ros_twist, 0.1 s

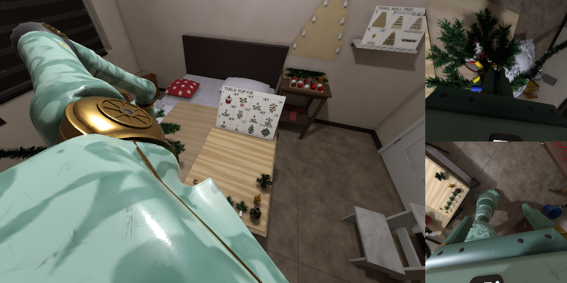R 337 -236 650, 0 0 -100, 0 -100 0, 110. L 96 714 306, -23 23 -95, -56 76 32, 11. Base. Head 56 49. Camera 60 65 820, 37 55 -75, 83 -56 0

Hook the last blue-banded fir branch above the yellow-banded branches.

right_twist: {linear: {x: 0.000, y: 0.000, z: 0.000}, angular: {x: 0.00, y: 0.00, z: 0.00}}
right_gripper: {position: 0.110}
left_twist: {linear: {x: 0.000, y: 0.000, z: 0.003}, angular: {x: 0.00, y: 0.00, z: 0.00}}
left_gripper: {position: 0.024}
cmd_vel: {linear: {x: 0.000, y: 0.000}, angular: {z: 0.00}}
head: {pan: 0.00, tilt: 0.00}
